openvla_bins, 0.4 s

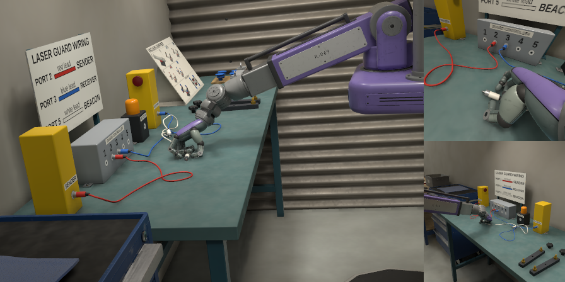R -77 60 1650, 6 97 -22, -99 8 8, 10, tips 18 27 104, 18 68 104, 6 36 87, -9 32 78, -18 32 70. Base. Camera 527, -11 -95 -29

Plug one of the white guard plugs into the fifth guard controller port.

128 128 128 128 128 128 6 128 132 128 128 123 127 128 128 128 128 128 128 128 128 128 128 128 128
